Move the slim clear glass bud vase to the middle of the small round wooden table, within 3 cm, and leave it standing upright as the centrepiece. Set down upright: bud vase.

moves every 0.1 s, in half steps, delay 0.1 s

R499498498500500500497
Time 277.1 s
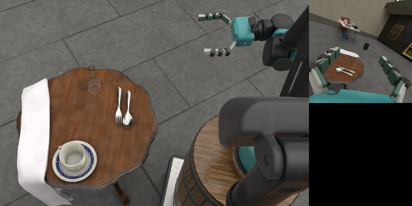C558 R547686432400507493492485599116

R489504500501500496500
R472514504500500489493
R451526507498500484500
R437536508499502479490
R424542508500502475500
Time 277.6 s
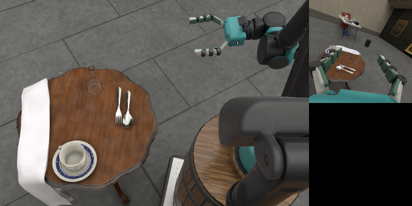C558 R540690433401516493491486599108

R416548509498502471493
R410550511499502468500
R410550511499502466493
R410550511499504466500
R411550512499504468494
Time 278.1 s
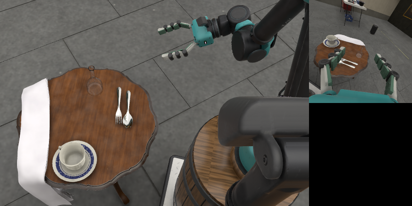C558 R517704436409541493488491599091

R411550512499502468500
R410550511499502468494
R410550511499502468500
R410550511499502468494
R415548511500502470500
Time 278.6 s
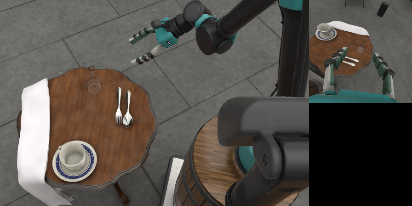C558 R493718439425565493487496599079

R419544510501502472497
R427540509500502475500
R437534508500502477500
R451526507500502481500
R462518505500502487500
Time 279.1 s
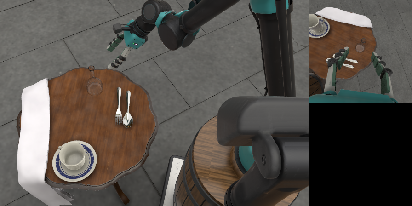C558 R473730442443582494488499599072

R475510502499500492500
R491502499501500497497
hold
hold
R502498499500500500500
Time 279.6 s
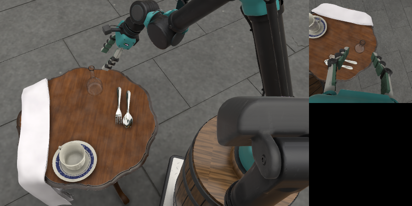C558 R468732443447584494489500599072

hold
hold
R499496498
hold
hold
hold
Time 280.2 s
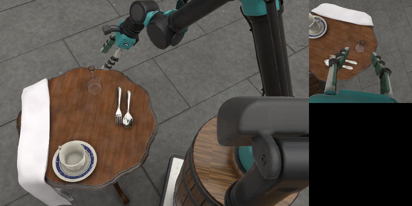C558 R468732443447584494489500599069

hold
hold
R503494497
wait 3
R489516500
R477538500500500500497
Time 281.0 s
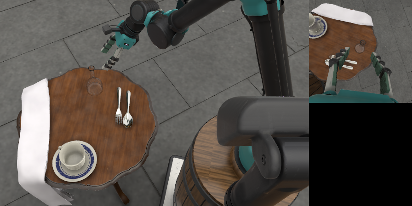C558 R468732443447584494489500599069

R466556499
R461564497500500500492
R459566498
R463560496500500500488
R469550496
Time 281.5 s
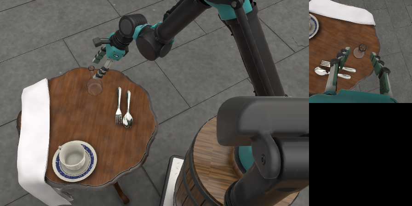C558 R458749442446584494489500599061

R475540496500500500460
R480530497500500500460
R486520496500500500460
R493510498500500500460
hold
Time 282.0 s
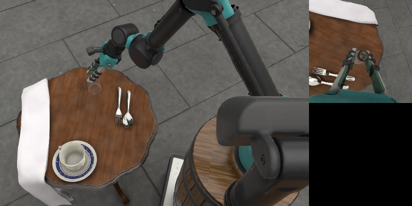C558 R452758442446584494489500599020

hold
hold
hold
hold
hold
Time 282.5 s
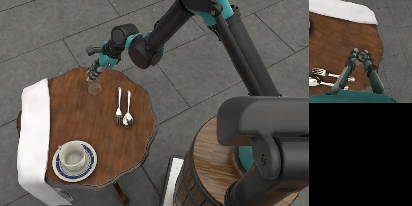C558 R452758442446584494489500599016

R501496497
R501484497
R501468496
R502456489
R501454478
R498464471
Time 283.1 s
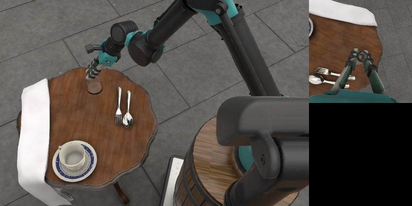C558 R452752440447584494489500599018

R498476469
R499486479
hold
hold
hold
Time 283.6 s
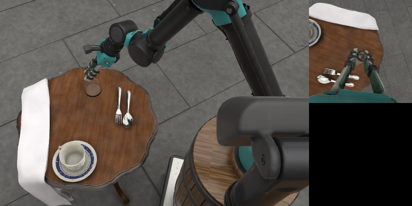C558 R452748436446584494489500599019

R500496481
R497496461
R496496440
R494496430
R492496424
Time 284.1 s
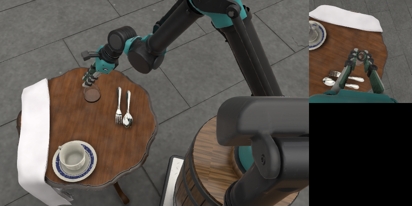C558 R451748426446584494489500599018

R492498424
R495500432500498500500
R496502440
R496512453
R498522465
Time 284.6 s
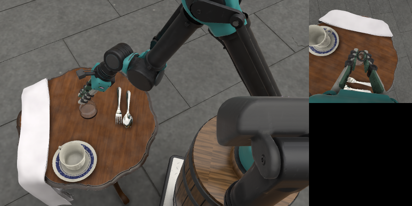C558 R449749409446584494488500599018

R499526479
R500524489
R501520497
R502512499
R502504499
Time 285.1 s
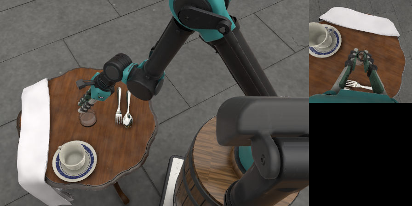C558 R448756405446584494488500599018

hold
hold
R499502498499500498528
hold
hold
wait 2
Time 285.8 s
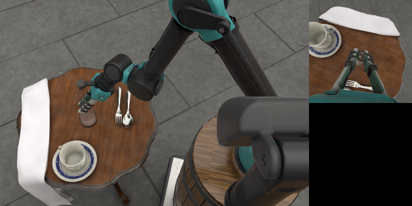C558 R448757405446584494488500599022

hold
R502496499
hold
R502494499500500500517
R511480500
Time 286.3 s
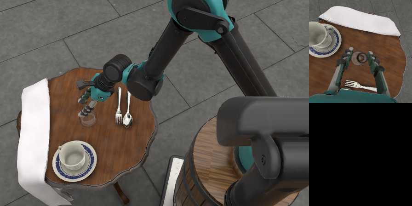C558 R448757405447584493488500599046

R524462502500500500522
R535446503
R540436505500500500527
R544430505
R546428503501500502511
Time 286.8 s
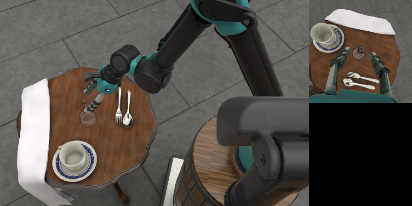C558 R456745406447585493488501599073

R544430504
R537438504
R530450502
R524460502
R515474501
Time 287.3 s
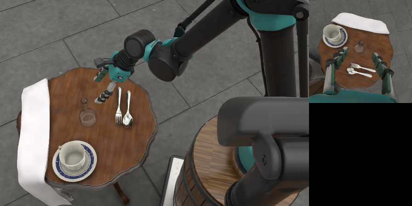C558 R466729407447584493488500599077

R506490500500500500503
hold
hold
hold
hold
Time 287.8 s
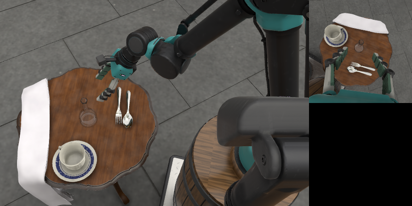C558 R467728407447584493488500599081

hold
hold
hold
hold
hold
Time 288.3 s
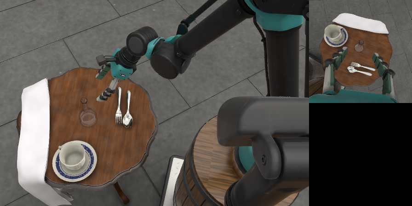C558 R467728407447584493488500599080

hold
hold
hold
hold
hold
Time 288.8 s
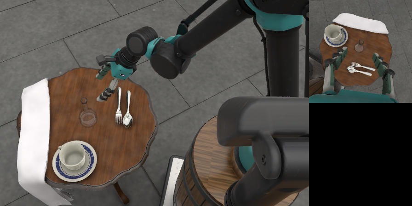C558 R467728407447584493488500599080

done
